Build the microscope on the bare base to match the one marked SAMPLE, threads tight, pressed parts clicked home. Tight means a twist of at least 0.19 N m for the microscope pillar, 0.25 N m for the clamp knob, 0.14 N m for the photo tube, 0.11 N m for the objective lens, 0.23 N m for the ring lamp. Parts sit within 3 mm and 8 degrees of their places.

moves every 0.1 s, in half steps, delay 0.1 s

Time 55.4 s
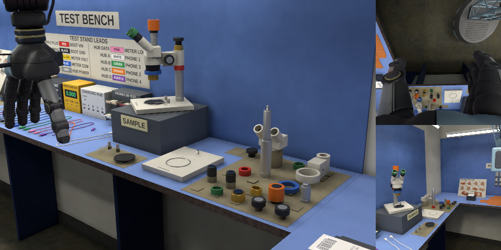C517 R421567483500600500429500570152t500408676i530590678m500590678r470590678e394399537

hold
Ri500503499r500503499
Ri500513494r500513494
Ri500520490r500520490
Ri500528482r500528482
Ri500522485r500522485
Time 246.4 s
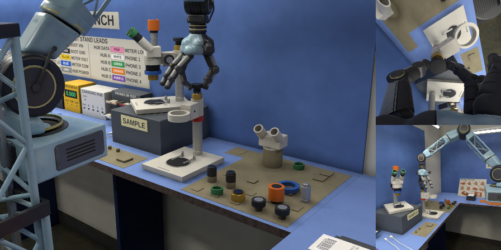C517 R506579637496600498403495476035t500469675i530614665m500526677r470614665e477450544

R500498502502598500500i500492505m500466486r500492505
R500498500500596500500t500523492i500492505m500467486r500492505
R500498500500596500500t500522493i500492504m500468487r500492504
R500498502500598500500i500491504r500491504
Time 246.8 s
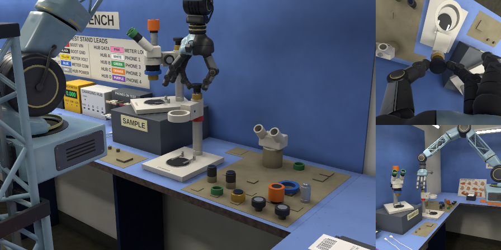C517 R506579638496600501410496544035t500469675i530604671m500527677r470604671e469447547

R500498500500598500500t500521493i500493504m500469487r500493504
R502498500500598500500m500469488
R502498500500598500500t500520493m500470488
R502498500500598500500t500520494
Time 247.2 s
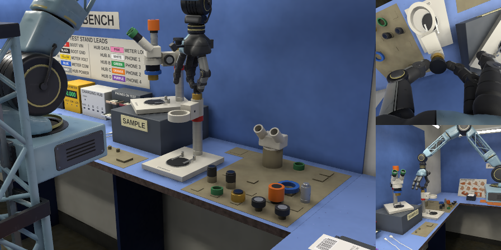C517 R506579638498600502460497591035t500469675i530596676m500527677r470596676e462446551

R502500499500596500500
R502498499500594500500
R502498499498594500500t500519494m500471489
R502500499498594500500
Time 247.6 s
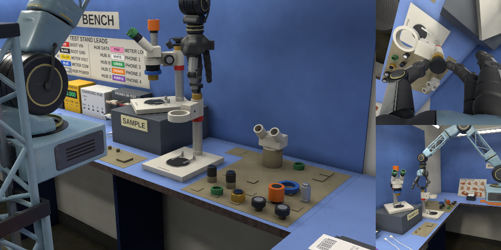C517 R506579638500600503527498596035t500469675i530595676m500527677r470595676e455445555

R503500497500594500500t500518494m500472489
R503500497500594500500
R503500497498596500500t500517495m500473490
R501500496498598500500
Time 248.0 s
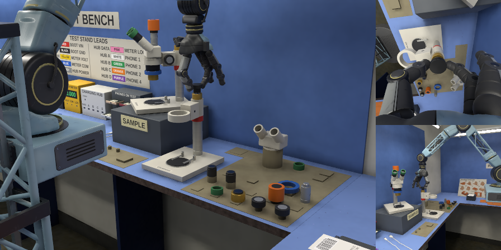C517 R506579639501600501581498559035t500469675i530595677m500527677r470595676e448445560

R501500494500598500500
R501500494500598500500
R501500494498598501500
R500500494498598501500m500474491
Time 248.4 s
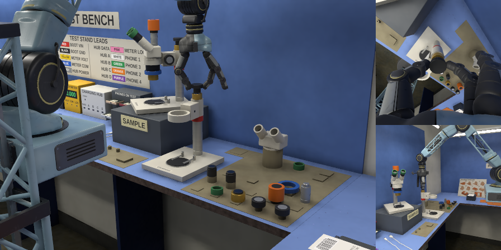C517 R507578639502600499599498484035t500469675i530595677m500527677r470595676e441447566

R500500494500598500500
R500500494500600500500t500517495m500475491
R500500494500602502500
R499500496498602501500
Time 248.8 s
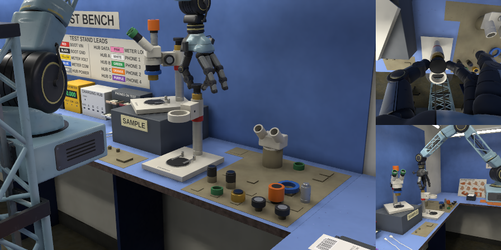C517 R507578639501600498571498430035t500468676i530595677m500527678r470595676e436449570

R497500495498602501500t500510497m500485495
R497500495500602500500t500502500m500498500
R497500497500594500500t500499500m500501500
R497500497500560500500
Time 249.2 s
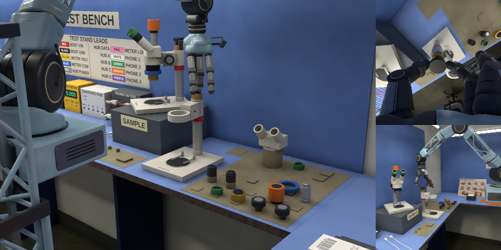C517 R507578638498600497506497400036t500468676i530595677m500527678r470595677e431452575

R498502500498524501500t500500499m500501500
Rt500500499
Rt500496500m500504500
Rm500505500
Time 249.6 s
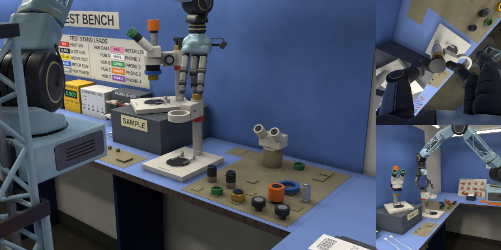C517 R507578638497600497479496402040t500466676i530595677m500529678r470595677e429454578

Rt500496500m500504500
R500500500500494500500t500499500i500513493m500503500r500513493
R500500500500460500500i500517491r500517491
R500500500500422500500i500519489r500519489
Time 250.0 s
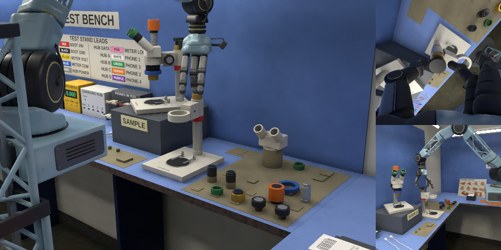C517 R507578638497600496481496402048t500462676i530597676m500534678r470597676e429454578

R500498498500402500500i500515490r500515490
R500498500502398500500i500509493r500512490
R500498500502398500500i500506495r500509492
R500500500500398498500i500505496r500505496
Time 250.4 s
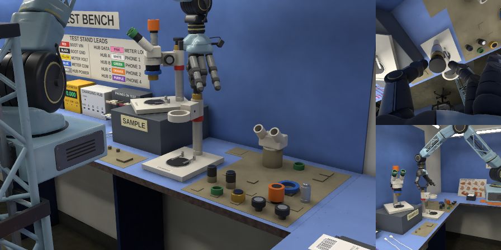C517 R507578638499600496541497409049t500463676i530617663m500534678r470618663e434451573

R500500500500398498500i500505496r500505496
R498498501500400500500i500505496r500505496
R500500500500402500500i500504496r500503497
R500500500500404500500
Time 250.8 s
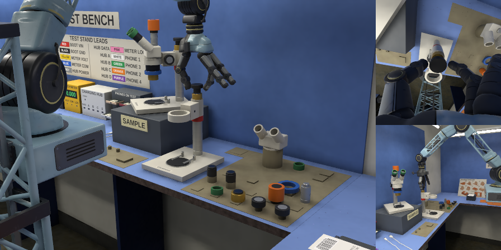C517 R506578638502600497594497467049t500463676i530622659m500535678r470623659e441447566

R498500500500404500500i500502498
R498498500500404500500
R500498498500402500500
R500498498500402502500
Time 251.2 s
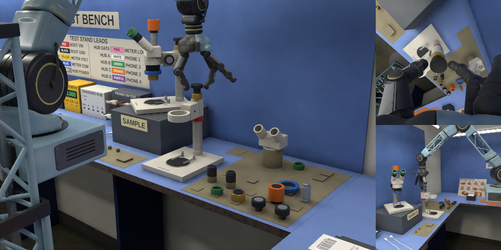C517 R506579638503600500594498535049t500463676i530625657m500535678r470624657e447445561

R500500498500402502500
R500500500500404500500
R500500500500404500500
R498500500500406500500
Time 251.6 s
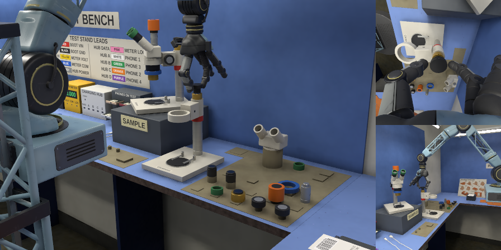C517 R506579638501600501556498583049t500463676i530625657m500535678r470624657e452445557

R500502498500406500500
R500500498500406500500
R500500498500404502500
R500500498500404502500
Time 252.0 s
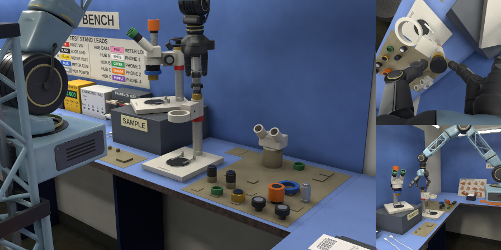C517 R506579638500600502492498600049t500463676i530625657m500535678r470624657e459445552

R500500498500404500500
R500498500500404500500
R500498500500402500500
R502502500500402500500
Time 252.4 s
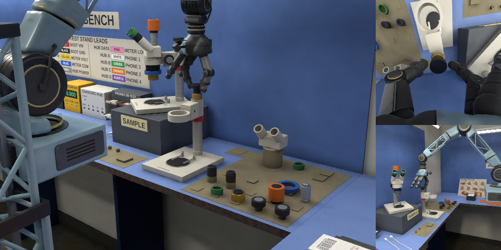C517 R506579638497600502430497571049t500463676i530625657m500535678r470624657e466446548

R502502499500402500500e532512487
R500500500500404500500
R500500500500402500500t500503500m500497500
R500502500500402502500t500505500m500495500
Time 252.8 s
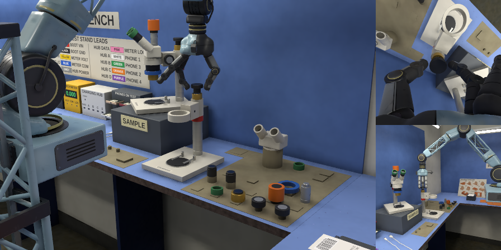C517 R506579638496600500401496509049t500463676i530625657m500535678r470624657e473449545

R502500499500400502500m500495500
R500498500500398500500t500505500m500495500
R500500502500404500500t500503499i500499501m500495498
R498500501500464500500t500512497i500494505m500482494r500495505
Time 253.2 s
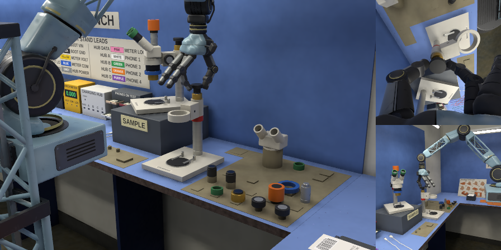C517 R506579637496600497419495441040t500466676i530625657m500530678r470624657e481452542

R498502501500542500500t500522492i500493506m500469487r500493506
R496500501500590500500t500526490i500493506m500463483r500493506
R498498500500602500500i500492506m500464484r500492506
R498498501500604500500t500526491i500492506m500464484r500492506
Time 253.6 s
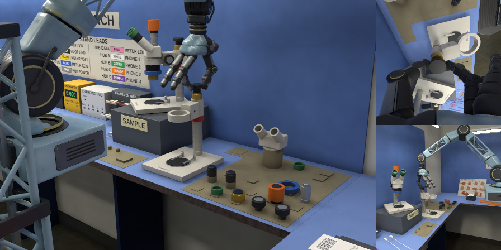C517 R506579637496600498414495450035t500468675i530619662m500526677r470619662e480452543

R498498501500602500500i500492506r500492506
R498498501500600500500t500525492i500492505m500464485r500492505
R500498500500598500500t500524492i500492505m500465485r500492505
R500498500500598500500i500493504m500465486r500493504
